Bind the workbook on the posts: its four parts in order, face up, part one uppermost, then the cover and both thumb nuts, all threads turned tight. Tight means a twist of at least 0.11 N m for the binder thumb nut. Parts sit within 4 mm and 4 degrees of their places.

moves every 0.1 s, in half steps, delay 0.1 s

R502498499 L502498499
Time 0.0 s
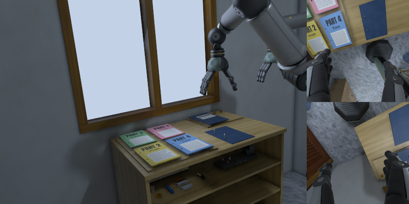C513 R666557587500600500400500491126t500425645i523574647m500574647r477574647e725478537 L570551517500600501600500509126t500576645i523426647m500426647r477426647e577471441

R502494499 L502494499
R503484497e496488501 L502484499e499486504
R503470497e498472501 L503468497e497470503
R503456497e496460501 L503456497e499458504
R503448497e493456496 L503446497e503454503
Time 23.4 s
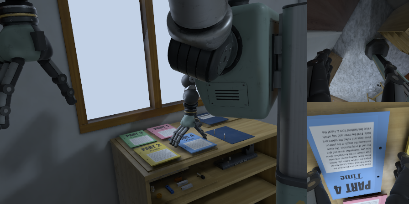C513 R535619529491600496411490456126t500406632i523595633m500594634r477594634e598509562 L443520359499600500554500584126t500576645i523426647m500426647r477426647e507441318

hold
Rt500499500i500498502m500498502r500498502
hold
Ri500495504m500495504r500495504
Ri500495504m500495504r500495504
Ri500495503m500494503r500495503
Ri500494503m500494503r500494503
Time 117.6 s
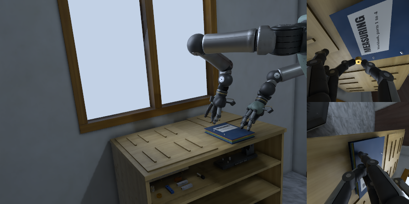C513 R616614552442577473430436467000t500526636i523509655m500533656r477509656e730537569 L575605568469595498511501401012t500517645i523423645m500487646r477419644e552500530

L487498442500474500500t500496499i500493497m500506498r500496498
R501500496 L491500464500484500500i500495497r500495497
Li500496497r500495497
L501498496
hold
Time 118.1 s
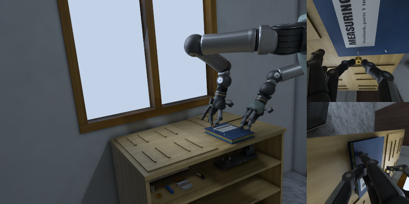C513 R616614552442577473430436467000t500526636i523509655m500533656r477509656e730536569 L572605558471595492528501404012t500518645i523414641m500487647r477414641e548500522

Rt500506494m500489500
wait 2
R501498498 L501498498
Rm500488499
Rt500506495
hold
Rt500507494
Rt500505496m500489499
R501502496t500507494
R501508496t500505496
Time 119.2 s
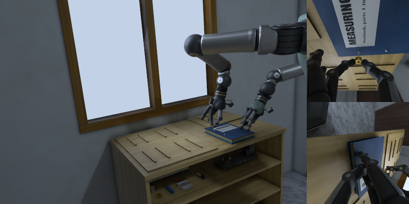C513 R616614552442577473430436467000t500525636i523509655m500533656r477509656e730536569 L572605558471595492528501404012t500518645i523413640m500487647r477413640e548500522

R502508499t500506495
Rt500505496m500489499
R502504499500500500500m500489498
Rm500489499 L500498500
Rm500489499 Li500497498r500497498
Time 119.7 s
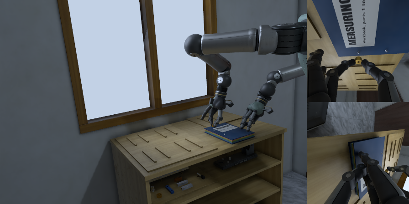C513 R616615551442577473431436467000t500525636i523510656m500533655r477510656e730537568 L572605558471595492528501404012t500518645i523413640m500487647r477413640e548500522

R502506499 Li500495497r500495497
R502510499r500498499 Li500495496r500495496
R502512499t500505495i500498500m500489500 Li500495496r500495496
R502514499 Li500495496r500495496
R502516499i500497499 Li500495496r500495496
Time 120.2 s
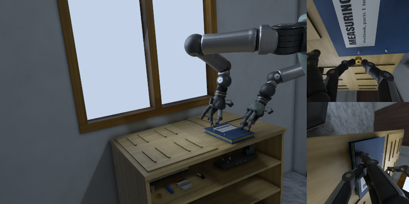C513 R616615552441576472431435467000t500526636i523511656m500534656r477511656e730538568 L572605558471595492528501404012t500518645i523407636m500487647r477407636e548500522

R501516496 Li500496497r500496497
R501516496 L501498498r500497498
Ri500495499
R501516496r500495499
Rt500505496i500494499
Ri500493498
Rm500489499r500494499
Rt500507494i500492498
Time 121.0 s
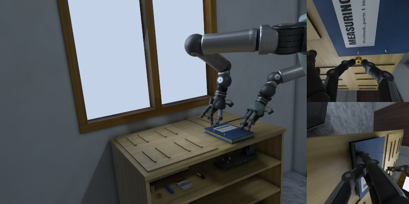C513 R616615552441576472432435467000t500525636i523512656m500533656r477512656e730538568 L572605558471595492528501404012t500518645i523403633m500487647r477402632e548500522

Rt500509492r500494499
Rt500507495m500489499r500493499 L502500501
Ri500492498 L504504501
Rr500493498 L506506502
Rt500508493i500491498r500493498 L506508502
Rt500506495m500488498r500493498 L504510499
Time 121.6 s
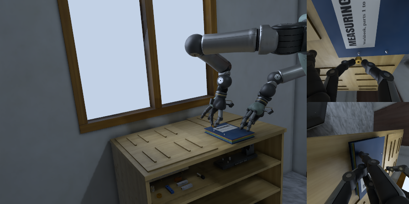C513 R616615552441576472432435467000t500526636i523511656m500534656r477510656e730538568 L573606558471595492528501404012t500518645i523403633m500487647r477402632e548501523

Ri500491498 L502510499
L501508498
Rm500488499r500493498 L501508498
Ri500491497 L501506498
Rm500488500r500493498 L498506499
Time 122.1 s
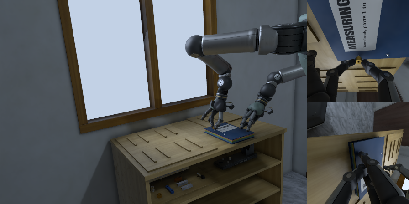C513 R616615551441576472432434467000t500527635i523510656m500534655r477510656e730538568 L573609558471595492528501404012t500518645i523403633m500487647r477402632e549502524

Rt500505495r500493498 L498504499
Ri500491498 L501504498
Ri500490497r500493498
Ri500490498 L500502500
L500502500
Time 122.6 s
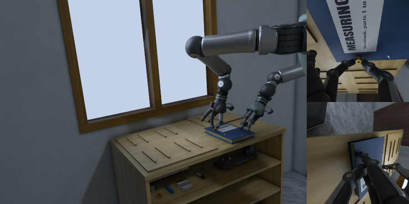C513 R615615551441576472432434467000t500526635i523510655m500534656r477510655e730538568 L573610558471595492528501404012t500518645i523403633m500487647r477402632e549503524

L501502498
Ri500491497 L501502498
Ri500492498m500488499
Rt500506496
Ri500491497r500492499
Ri500491497
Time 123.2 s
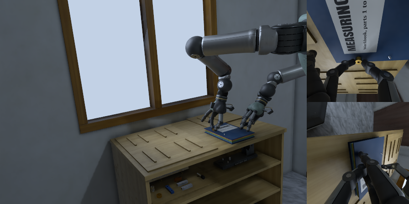C513 R616615551441576472432434467000t500526636i523510656m500534656r477510655e730538568 L573611558471595492528501404012t500518645i523403633m500487647r477402632e549503525

Rt500505496
Rt500505495r500487496 L500502500
Ri500491497r500486496
R504520499t500505494m500488500r500494498 L500504500
Ri500491498r500496498 L500498500
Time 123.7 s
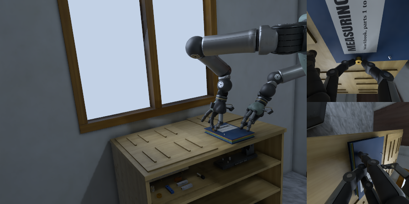C513 R615615551440575472432434467000t500526636i523508655m500534656r477506655e730538568 L573611558471595492528501404012t500518645i523403633m500487647r477402632e549503525

Ri500493498r500497498
Rr500497498
Rt500506495r500498498 L501500498
hold
Rt500507494i500491498m500488499r500497497
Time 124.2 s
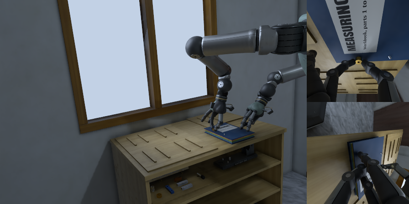C513 R615615551440575472432434467000t500526636i523509655m500534656r477508656e730538568 L573611558471595492528501404012t500518645i523403633m500487647r477402632e549503524

Rt500505496 L502500501502496501500t500498499m500503499r500499499
Rt500507494i500490498r500494497 L502500501503488503500t500501500m500501500r500499500
Rt500505496 L501498498505482495500m500499500r500501500
Rt500507494r500494498 L499498496509480484500m500499500r500501501
Rt500505496i500491498m500489498r500494499 L499498496513478477500t500501500m500499500
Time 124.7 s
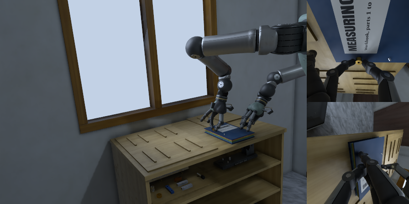C513 R616615552441576471432434467000t500526636i523510656m500534656r477510654e729538568 L573611558472596492535503406014t500519646i523403633m500487647r477401632e548503524

L497498495513476475500m500499500
Ri500492498m500488498r500493499 L497500495512476474500t500504500m500496500
Rm500488499r500493499 L499500496510478474500t500502500
Ri500491498r500491498 L501498496508482479500m500497499
Ri500492498r500493498 L501498498m500499500
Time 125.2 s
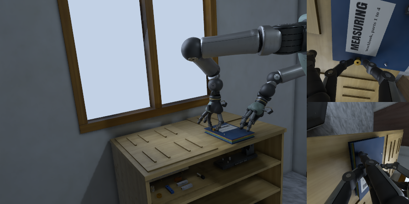C513 R615615552441576471432435467000t500526636i523510656m500533655r477510655e730538568 L573611558496600499554502416021t500521646i523403633m500482647r477402633e542505504

Rm500488500r500492498 Lm500501500
Rt500504496i500490497 Lm500501500
Rt500504495i500492497 Li500498499m500500499r500498498
Ri500493497m500488500r500492498 Lm500499500
Ri500493497 Lt500493499i500498499m500506500r500495496
R507518498t500505496i500494497m500489499r500493499 Li500497497m500511496r500497498
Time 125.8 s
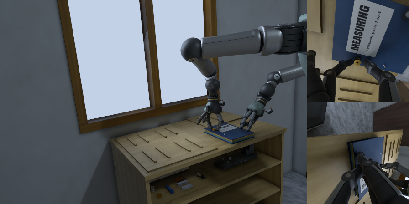C513 R615615551441575471432434467000t500525636i523507655m500533656r477508655e729538568 L573611558500600501558501418022t500521646i523401632m500481646r477401632e541505501

Rt500506496r500494499 Li500496497m500511496r500497498
Rt500508494i500495497r500495499 Lm500511496r500499499
R505518497t500510492i500494496r500495499 Lt500496500m500511496
Rt500506495i500494497r500495499 Lt500494500
Ri500493497r500495499 Lt500492499
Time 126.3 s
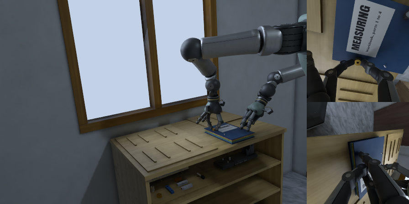C513 R615615552441576472432435467000t500526636i523510655m500534656r477509656e730538568 L573611558500600501558501418014t500517645i523397628m500485646r477397629e541505501

Rt500504497i500499499m500488499r500496499 Lt500491498
Ri500492498r500497499 Lt500491496
Lt500491495
R503518497t500505496r500495499
Ri500491498r500494498
Rr500493498
Rt500505495i500490498r500494498
Ri500495500m500489500r500493498
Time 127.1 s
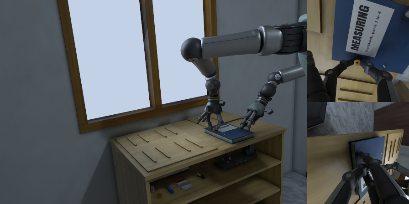C513 R616615552441576473432435467000t500526636i523510655m500533656r477510656e730538568 L573611557500600501558501418013t500514645i523397628m500484646r477397628e541505501

R503518497i500494499
Ri500492498 L500498500
Ri500489497
Ri500488497r500492498
Ri500490498
Ri500489497m500489499
Rt500505496i500490497 L500498500500526500500
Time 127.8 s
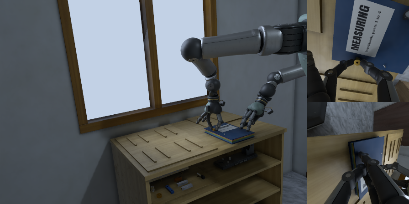C513 R615615552441576472432434467000t500525636i523509655m500534656r477509655e730538568 L573611558500600501558501418013t500515645i523397628m500484646r477397628e541505501

L500498500498574499500
Rm500489499 L500498500498606499500
R505518497i500490498r500493499 L500498500500618500500
L500498500501620498500
Ri500490498 L500498500501618498500
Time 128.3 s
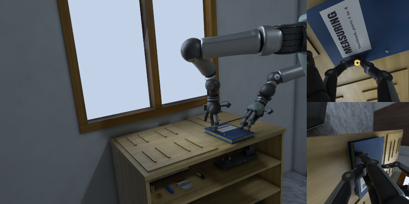C513 R616615552441576472432434467000t500525636i523509655m500533656r477509656e730538568 L573611558500600501492501400012t500514645i523397628m500485646r477397628e541505501

Ri500489497m500489498r500491497 L500498500500620500500
Ri500486496r500489497 L500498500500618500500
Ri500491497m500489499r500490497 L500500500498618499500
Ri500487496r500493498 L500498500500618500500e501496511
R505518497i500489496r500493498 L500498500500620500500
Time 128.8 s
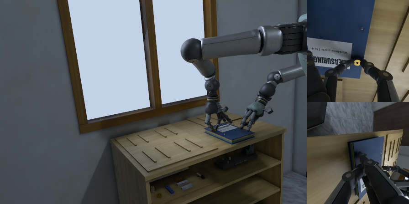C513 R615615552441575472432434467000t500526636i523507655m500533655r477508655e730538568 L572611558500600501408501462012t500514645i523397628m500485646r477397628e541506501

Rt500505496i500491497r500494498 L500498500500618500500
Ri500492497r500496499 L500498500500618500500
Rt500505495i500494498m500489500 L502498501500618500500
L502500501500618500500e499494510
Rr500496499 L502498501500618500500
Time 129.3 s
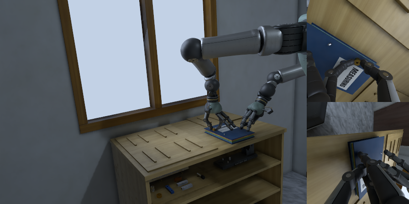C513 R615615552441576472432435467000t500526636i523509655m500534656r477509656e730538568 L572611558500600501425500566012t500514644i523397628m500485646r477397628e541505501

Rr500496499 L502498501500618500500
L502500499500618500500
R503518497t500505496 L502498499500618500500
L502498499500618500500
L501498498500618500500
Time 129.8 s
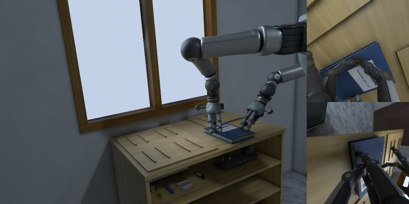C513 R616615552441576472432435467000t500525636i523509655m500534656r477510656e730538568 L573611558500600501525499597012t500514644i523397628m500484646r477397628e541505502

Rt500506495m500489499r500496498 L501498498500620500500
Rt500507495 L501500498500620500500
Rr500495498 L501500498500618500500
Rr500494498 L501498498500596500500
Rm500488499 L501498498500554500500
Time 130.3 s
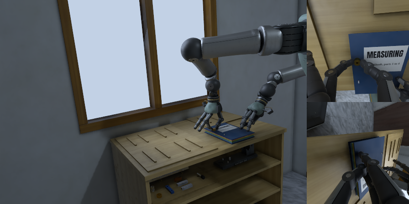C513 R616615552441576472432435467000t500526636i523510655m500534656r477510655e730538568 L573611558500600501598500521012t500514644i523397628m500484646r477397628e541505502

L500498500500526500500
Rr500494498 L500498500500516500500
Rm500488498 L500498500500514500500
Rt500506496r500494499 L500498500500516500500
Rt500506495m500488499r500492498 L500498500500516500500
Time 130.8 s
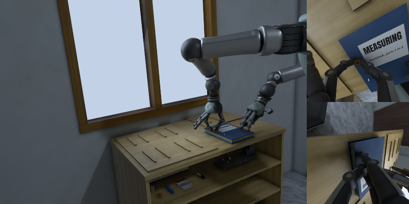C513 R615615552441576472432435467000t500526636i523509655m500534656r477510655e730538568 L573611558500600501599500489012t500514644i523397628m500485646r477397628e541505502

L500498500500514500500
Rt500505495i500491498r500493499 L500498500500514500500
L500498500500516500500
L500498500500516500500e498492506
Rr500494499 L500498500500514500500
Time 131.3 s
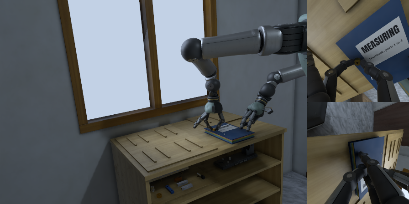C513 R616615552441576472432435467000t500527635i523509656m500535655r477510656e730538568 L573611558500600500597500474012t500514644i523397628m500485646r477397628e541505502

L500498500500514500500
Ri500492498r500495499e495506496 L504500499500516500500e503488511
Rr500493498e495506496 L506500500500516500500e505466524
Rt500505496 L502498501500512500500e507458525
Ri500493498 L498496499
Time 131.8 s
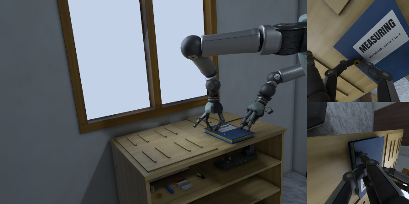C513 R616615552441576472432435467000t500527635i523509656m500534655r477509656e730538568 L573612558500600500592500460012t500514644i523397628m500484646r477397628e542501504

Rr500496499
hold
Rt500505495i500492498
L500498500500498500500t500500501m500507498
Rm500488500 L500498500500490500500t500500501m500501500
L500498500500470500500t500500499m500499500e497512495
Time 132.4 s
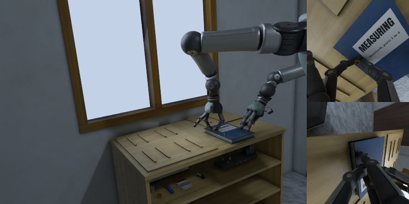C513 R616615552441576472432435467000t500527635i523509656m500534655r477510656e730538568 L573611558500600500591500459012t500515645i523397628m500485646r477397628e542498505

L502500499502428501500t500500499e494528486
Ri500492497e493508496 L502502499502396501500m500499500e497536482
Rm500488499 L501500498500386500500t500501500m500499500
Rr500496498 L501500498500382500500t500502500m500498500
L500498500500380500500m500499500
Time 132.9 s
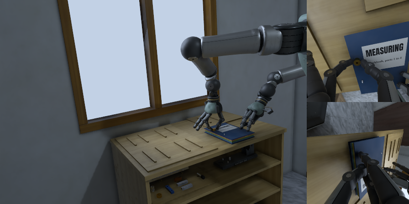C513 R615615552441576472432435467000t500526636i523509655m500534656r477510656e730538568 L573611558500600501593500538016t500516645i523397628m500482647r477397628e541504502

Ri500490497r500495498 L500498500500382500500
Rt500506496i500490497m500488499r500493498 L500498500500382500500t500502500m500501500
L501500498501380502500t500502500
L501500498501382502500t500502500m500501500r500500501
R505518497i500490497 L502498501500382500500t500502500i500501501m500499500
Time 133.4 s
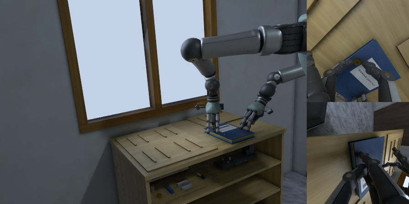C513 R615615552441576472432435467000t500526636i523509655m500534656r477510655e730538568 L573611558500600500518500598019t500519645i523397628m500482647r477397628e541505502

Rt500505495r500493498 L502498499500382500500m500499500e498496506
L501500498500382500500
Ri500489498 L500498500502382501500
L501500498500380500500
Ri500490498 L501500498500382500500
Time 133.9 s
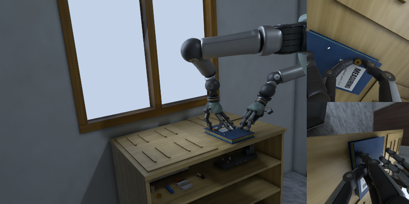C513 R615615552441576472432434467000t500526636i523509655m500534656r477510655e730538568 L573611558500600501420500560021t500520645i523397629m500481647r477397629e541505501

Ri500491498 L500498500500384500500
Ri500493498 L501498498500382500500
Rr500492499 L501498498499380502500e499498504
L501500498499382502500
Ri500492498r500492499 L502498499502384501500
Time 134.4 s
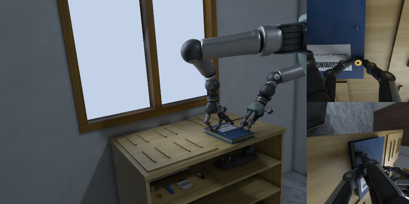C513 R616615552441576472432434467000t500526636i523510656m500534656r477510655e730538568 L573611558500600500411500455021t500520645i523398629m500481647r477397629e541506501

Ri500491498m500488498r500494499 L503500497500382500500
Rr500495499 L502498499500382500500e499498504
Ri500492498m500488499r500494498 L502500499500382500500
Ri500493498 L502498501502382501500
Rr500493498 L501500498500382500500
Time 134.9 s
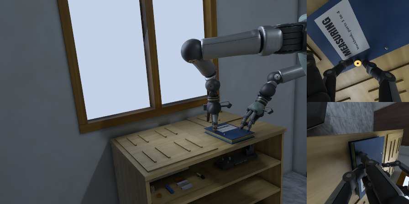C513 R616615552441576472432434467000t500527635i523510656m500534655r477509656e730538568 L573611558500600500511500401021t500520645i523398629m500481647r477397629e541506501

Rr500495499 L501498498500400500500
R503518497t500505495i500493498m500488500r500496499 L502498501500446500500
Ri500493497
Rr500497499
Rr500497498
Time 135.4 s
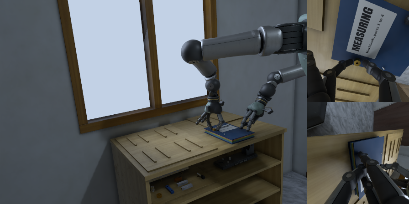C513 R615615552441576472432435467000t500526635i523509655m500534656r477508656e730538568 L573611558500600500563500422021t500520645i523398629m500481647r477397629e541507501

Rr500498498 L499500498
Rm500488499 L497500497
Ri500494499r500498498 L497500497
Rr500497497
R505516497t500506496r500498498
